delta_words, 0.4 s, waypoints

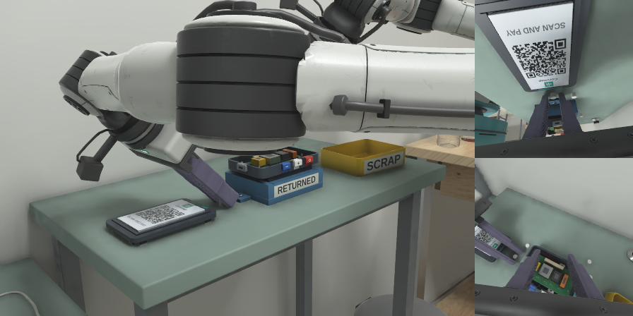R 36 167 773, -53 80 28, 50 3 87, 58. L -30 240 688, 54 71 46, -65 0 76, 22. Base. Camera 257, -1 26 97, 100 3 0

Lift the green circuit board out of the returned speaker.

R down 2 away 3 cw 18 tipright 3 L tipaway 0 B500500500
